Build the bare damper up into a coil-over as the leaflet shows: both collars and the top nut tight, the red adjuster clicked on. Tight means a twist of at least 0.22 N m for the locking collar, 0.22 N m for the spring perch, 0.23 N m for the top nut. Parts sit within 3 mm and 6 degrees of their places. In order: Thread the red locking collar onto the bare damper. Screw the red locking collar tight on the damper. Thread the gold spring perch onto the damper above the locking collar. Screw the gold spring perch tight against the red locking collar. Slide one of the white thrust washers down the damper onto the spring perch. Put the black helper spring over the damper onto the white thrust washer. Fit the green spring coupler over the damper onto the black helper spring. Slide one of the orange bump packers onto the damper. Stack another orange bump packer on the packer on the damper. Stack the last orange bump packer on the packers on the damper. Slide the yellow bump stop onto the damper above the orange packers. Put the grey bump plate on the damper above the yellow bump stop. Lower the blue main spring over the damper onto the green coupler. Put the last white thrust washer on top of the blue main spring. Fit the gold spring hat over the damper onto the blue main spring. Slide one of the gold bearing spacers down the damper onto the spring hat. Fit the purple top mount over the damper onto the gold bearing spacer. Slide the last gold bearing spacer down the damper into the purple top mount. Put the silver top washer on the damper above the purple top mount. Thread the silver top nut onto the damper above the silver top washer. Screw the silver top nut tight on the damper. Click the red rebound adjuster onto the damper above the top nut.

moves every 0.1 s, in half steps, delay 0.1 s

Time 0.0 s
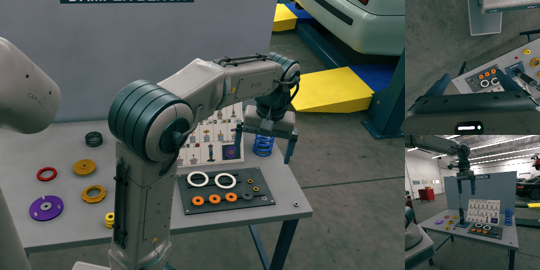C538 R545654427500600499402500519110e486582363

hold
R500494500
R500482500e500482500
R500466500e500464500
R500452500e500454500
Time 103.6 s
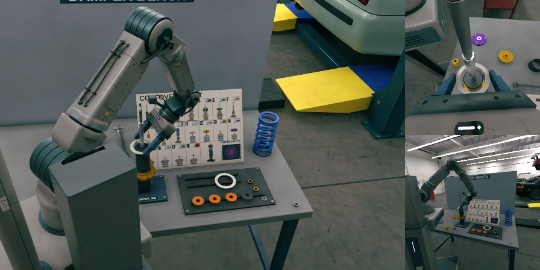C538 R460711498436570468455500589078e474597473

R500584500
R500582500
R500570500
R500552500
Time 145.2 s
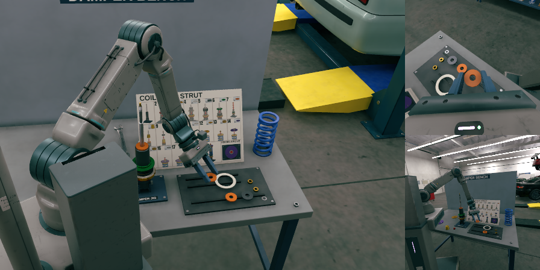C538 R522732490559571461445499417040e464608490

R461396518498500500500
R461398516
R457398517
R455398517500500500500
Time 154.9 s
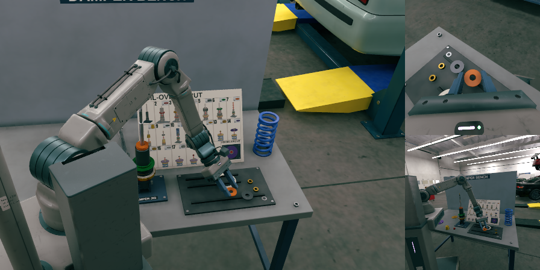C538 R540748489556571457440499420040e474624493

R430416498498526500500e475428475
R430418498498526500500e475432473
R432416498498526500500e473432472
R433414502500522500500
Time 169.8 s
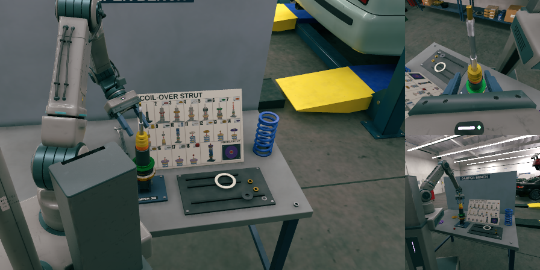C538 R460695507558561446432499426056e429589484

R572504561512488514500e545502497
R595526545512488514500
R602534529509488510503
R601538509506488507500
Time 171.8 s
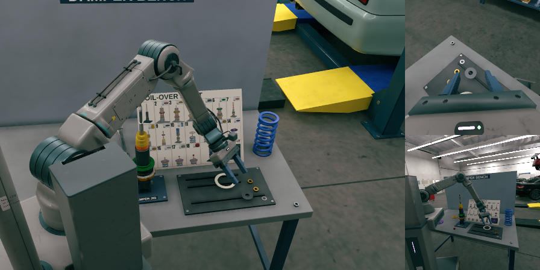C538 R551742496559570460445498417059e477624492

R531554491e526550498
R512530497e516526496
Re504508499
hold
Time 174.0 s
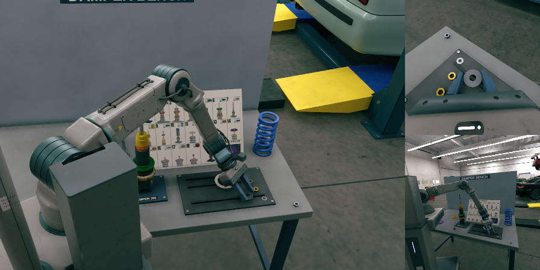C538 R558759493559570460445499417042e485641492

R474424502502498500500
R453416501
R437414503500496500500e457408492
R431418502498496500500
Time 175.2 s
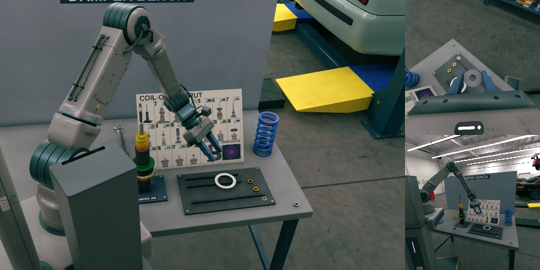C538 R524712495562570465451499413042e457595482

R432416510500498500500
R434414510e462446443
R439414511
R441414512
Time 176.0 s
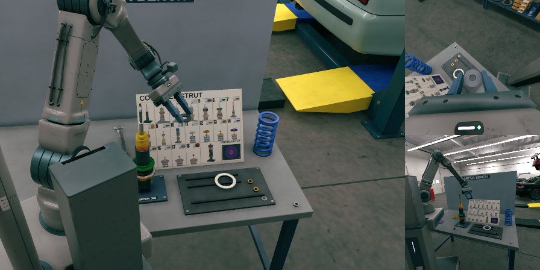C538 R496677500562570466453500412042e439574460

R413440498498496500500
R409446497500494500500
R406454494500494500500
R410464493500494500500
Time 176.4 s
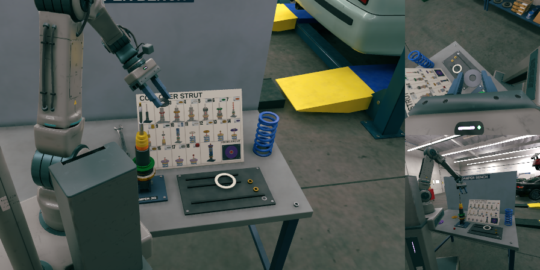C538 R478664500564570468456499410042e431568449

R433496496498494500500
R462524497
R485526499
R496512501
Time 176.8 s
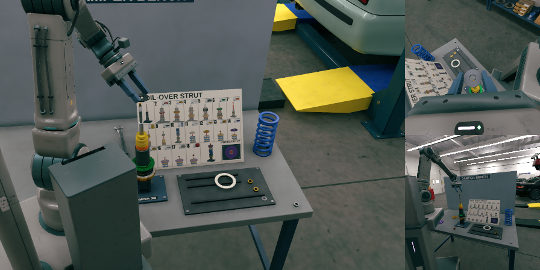C538 R463663499565570470460499408042e427567446

hold
hold
R502520500
R502542500
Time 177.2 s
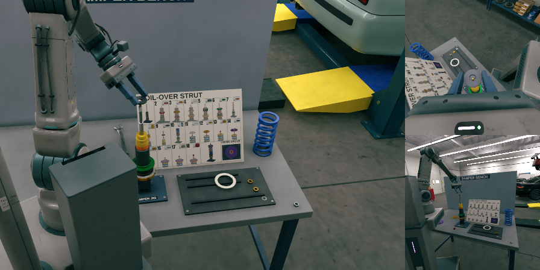C538 R463664499565570471460499409042e428568447

R500560500
R500566502
R500556500
R500542500
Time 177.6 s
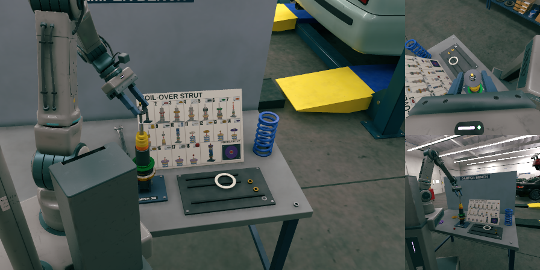C538 R464675499565570470460499409042e428570454

R500542498
R500550498e509518537
R500562500
R500566502
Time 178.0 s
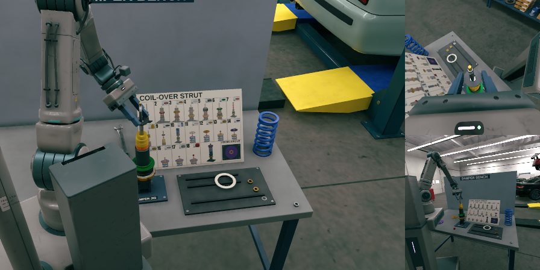C538 R463686499565570471460499408042e429575464

R500552500
R500532500
R500514500
hold
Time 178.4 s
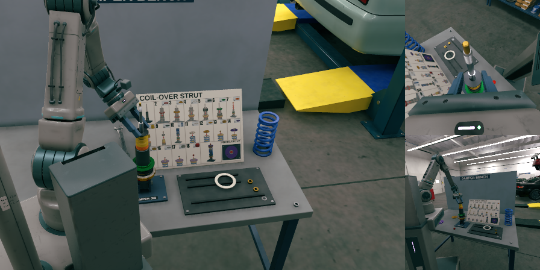C538 R464695499565570470460499409042e429578470

hold
R500500500500500500516
hold
hold
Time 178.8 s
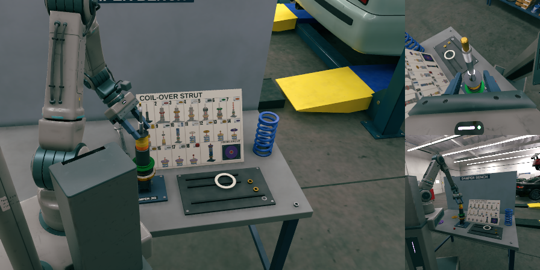C538 R464696499565570470459499409058e429579470

hold
R491488504
R476468510
R465450527502500501500
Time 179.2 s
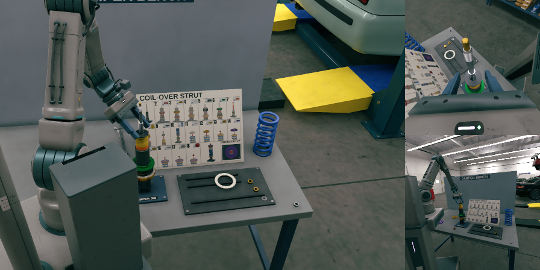C538 R461693500565570470460499409058e428577469

R467444549
R489460573501502504500
R520488590501502506500
R551508593501500506500
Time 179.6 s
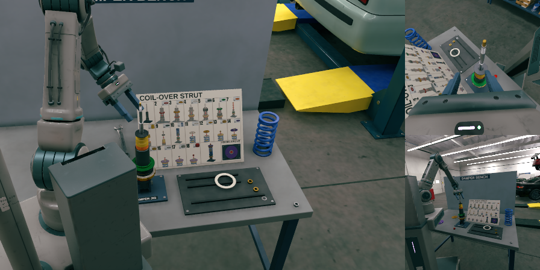C538 R459685513563572471459499409058e429578470

R571514588503496505500
R584516574503494503540e541534542
R594516564502492501540e543532535
R601516552500488500540e541528527
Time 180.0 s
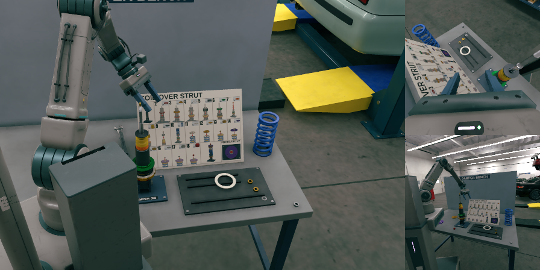C538 R475688530561575474462499408091e436585479

R604514541500484498500e540524521
R608514530501484496500e541522515
R612514522501482496500e542520511
R614514520499482494500e543520508
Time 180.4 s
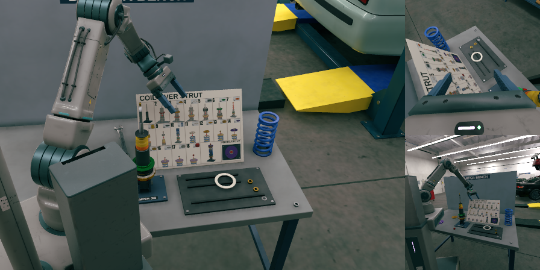C538 R494691536564574479470499405100e442589482

R613512518499482494500
R613514516501482494500
R613514516501482496500
R611514518501480496500
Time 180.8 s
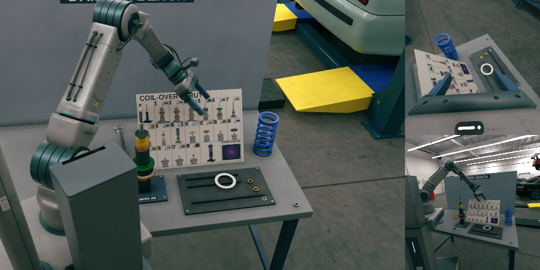C538 R518694540569571487482499402100e452594484

R610516523501480496500
R609516527501478496500
R610518529500476498500
R607520534500472498500
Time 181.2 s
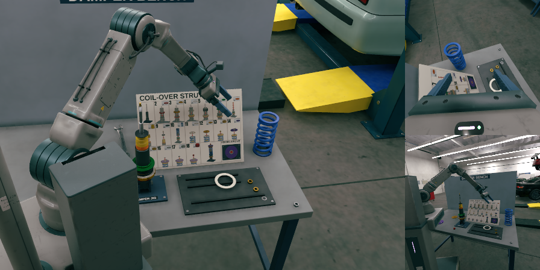C538 R543697545572570498499499400100e465603486

R604522541501470498500e567550496
R601524546502468500500
R600524550500466502500
R596528555500464502500
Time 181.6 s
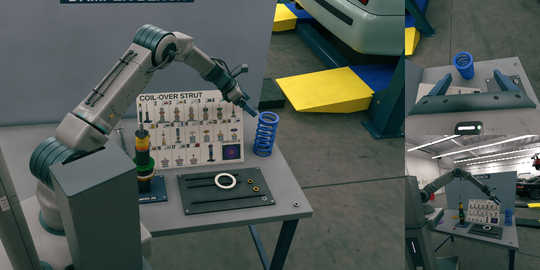C538 R562702553571570511517499402100e475611485

R588536559500464502500
R573544548500472502500
R550550529502484500500
R524540515502492500500
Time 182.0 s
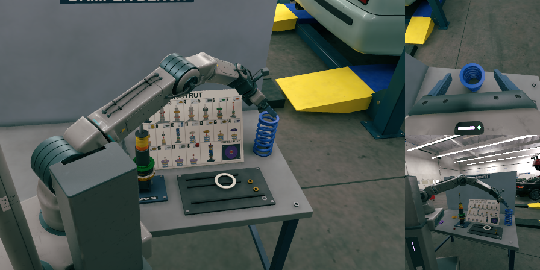C538 R580711564565572526538499407100e492635483

R508520506
hold
R500502500
hold
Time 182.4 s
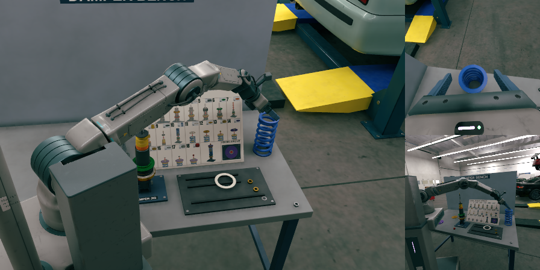C538 R581714564565571527539499408100e493638484

R503508503
R507522504
R510534506
R505538505
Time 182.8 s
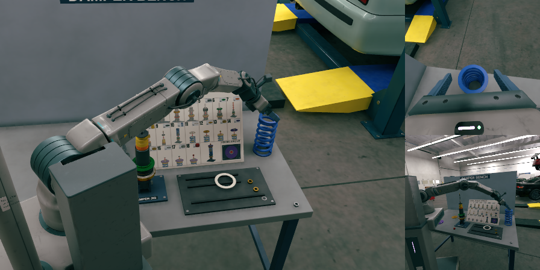C538 R582718565565571527539499408100e494643484

R502534501
R500528500
R500522500
hold
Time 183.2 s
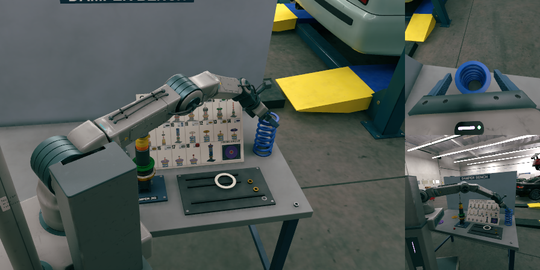C538 R582724566565571527540499408100e494648485

hold
R500500498
R500502500500500500475
R500500500
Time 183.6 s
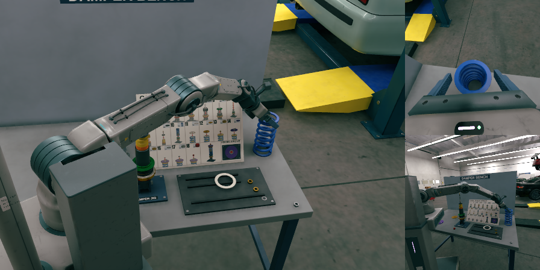C538 R582724566565571527540499408094e494649486

hold
hold
R500484498
R500460498
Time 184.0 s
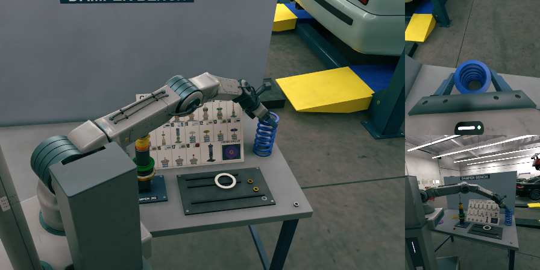C538 R582724565565571527540499408081e494649485

R497426486500506498490
R491396469501514498500
R479386454501520498500
R470392445501522498500e472382478
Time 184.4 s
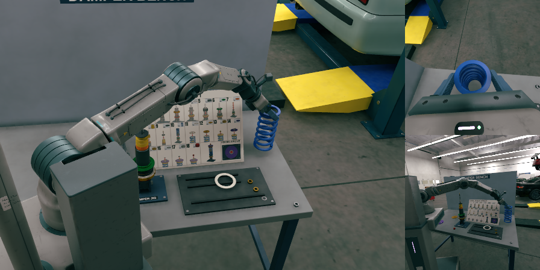C538 R581711561565572523534499406082e493638484

R464398443501524498500
R457404442501524498500
R448406447501522498500
R440412449501520498500
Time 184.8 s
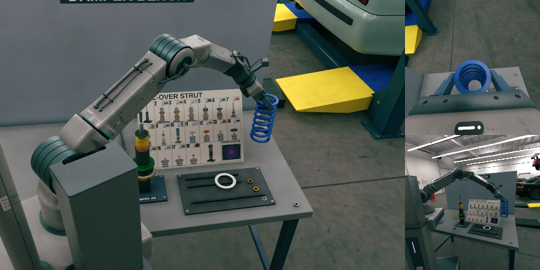C538 R572690549569572510516499401082e483610478

R435414452501520498500
R431418453500518498500
R424422459500516498500
R418426460501514498500
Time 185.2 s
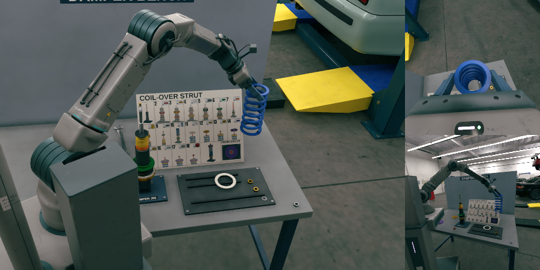C538 R558675539569572501503498400082e471594472

R415428463501512498500
R415428463501512498500e446442462
R415430463500514498500
R415430463501512498500
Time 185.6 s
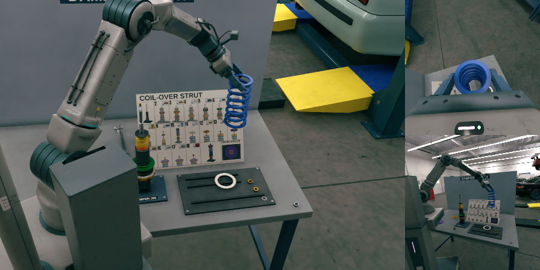C538 R542663533569572496495499400082e462585467

R413432465501512498500
R413430463501512496500
R413430465499512496500
R413432465500512498500
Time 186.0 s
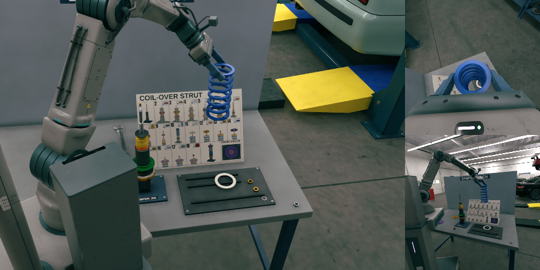C538 R523649525569571489486498401082e448574456

R413432463501512498500
R415434463501512498500
R413436461501512498500
R411438462500512498500
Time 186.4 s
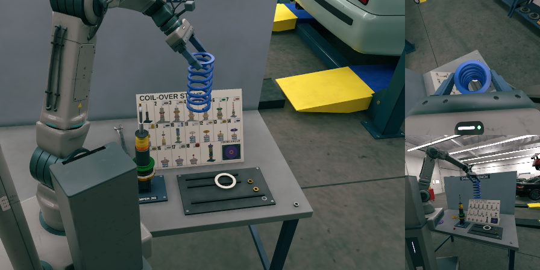C538 R505636518568571483477499403082e439568446

R409440462500512498500
R408444460501512498500
R408448458501512498500
R407452456500512498500
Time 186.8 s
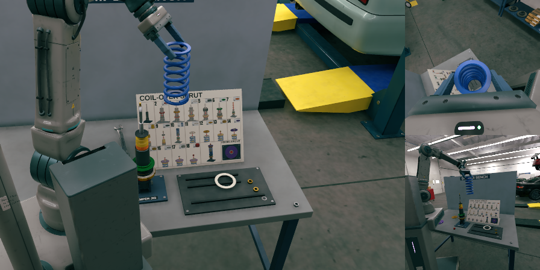C538 R486626510566571477469499405081e431565437

R405456457500512498500
R403462457501512498500
R417478462501510498500
R444506472500506498500
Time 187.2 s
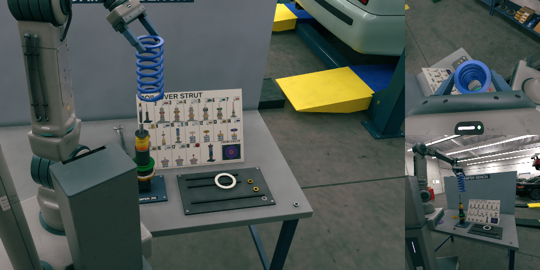C538 R469619502565571473462499407081e428564431

R472518484498504499500
R488510495
hold
hold
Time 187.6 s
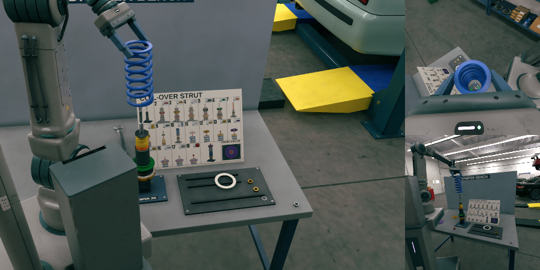C538 R463622499564571471460499408081e426564429

hold
R498514500500500498500
R496536501
R494560501
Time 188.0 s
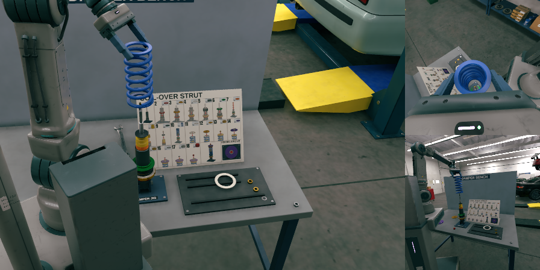C538 R463626499565571471460499408081e426564430

R496572501
R498578500
R500578498
R498578499
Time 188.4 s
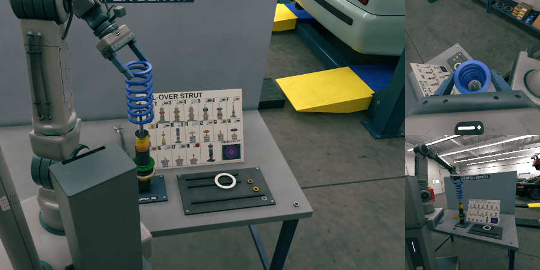C538 R463641500565570471460499408081e427564434

R498580499e516510541
R496578501
R500578500
R498578499
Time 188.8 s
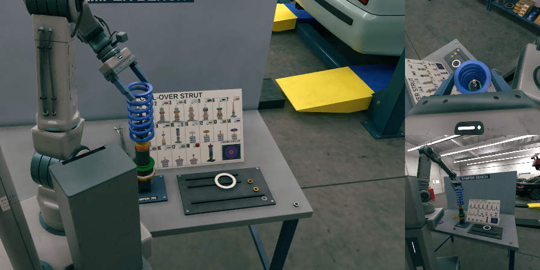C538 R463661500565571471460499408081e431567445

R498578499
R496578499
R498576499
R498564499
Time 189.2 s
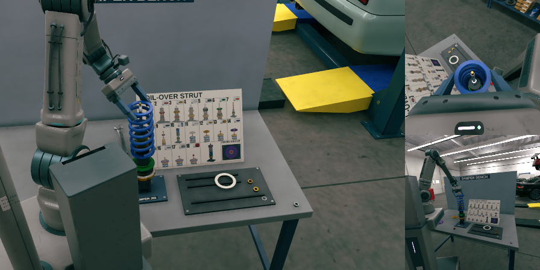C538 R463679499565570471460499408081e433572457

R498546499
R498528499
R498516499
R498506500
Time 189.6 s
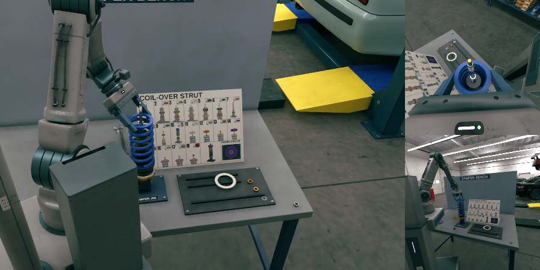C538 R463687499565571471460499408081e434575463

R498498500
hold
hold
R498494500
hold
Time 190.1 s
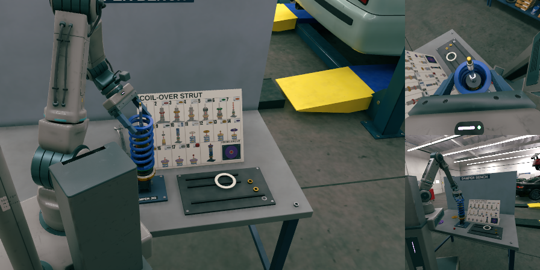C538 R463688499565570471460499408081e434575464

hold
hold
R500500500500500500514
hold
hold
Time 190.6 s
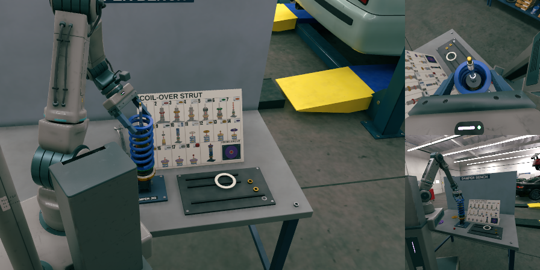C538 R463688499564571471460499408081e434575464

hold
hold
R488486503
R474464510
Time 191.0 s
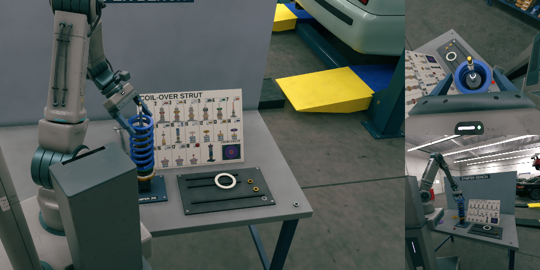C538 R462687499565571471460499408095e434575464

R475440516502496501500
R492426516504488507500
R531432511505480513500
R575452505504474518500
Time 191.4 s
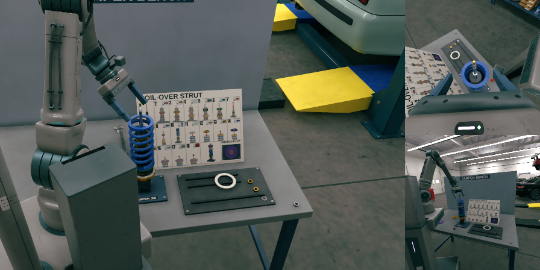C538 R460675503564573476465499406095e432571456

R601480502505474519500
R610500502505476521503
R604524506505484519500
R597546510504492516500
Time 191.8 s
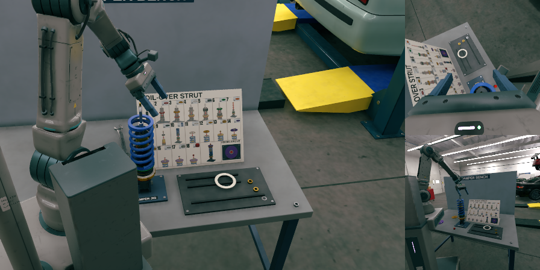C538 R483673503554584490483499401098e436567443

R584570515503500512500
R572584518502506510500
R563592516501510506500e567542572
R557596515500512502500
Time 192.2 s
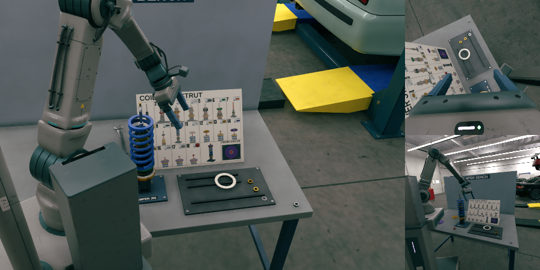C538 R497686506547587490481499402098e444571451

R555598516500510500500
R555596514500506498500
R557596513501502494500
R557594513500498490500
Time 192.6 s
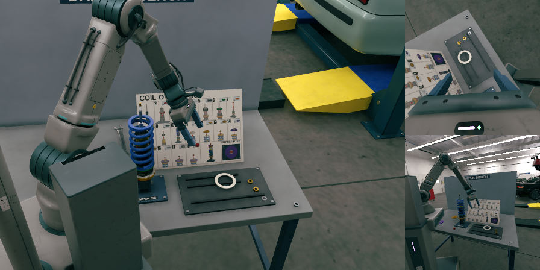C538 R511709508548587487475499403098e459585470

R557594515499494486500
R561592512496492484500e518580576
R562592510498488482500e513586573
R564590509497484478500
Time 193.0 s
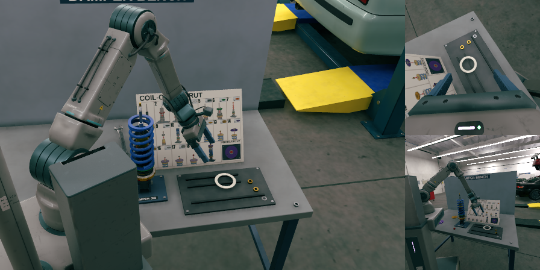C538 R524728511557581488481499402098e463602486

R560590510496482476500
R556590511499482478500e501606564
R545582508500486484500e514592542
R532568503e519576526
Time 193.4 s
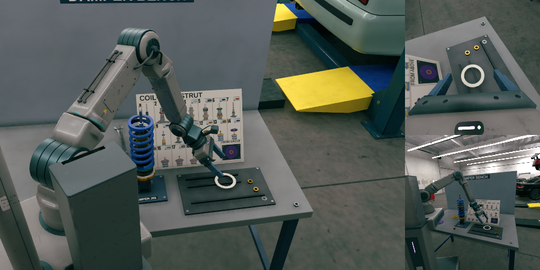C538 R536746512569572494492498400098e464622498

R515544501501496496500e512546514
hold
hold
hold
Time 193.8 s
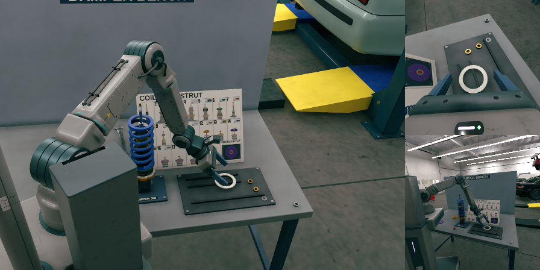C538 R538752512570571495494499400098e466628500

R506516501
R513532501
R510540500
R504534501
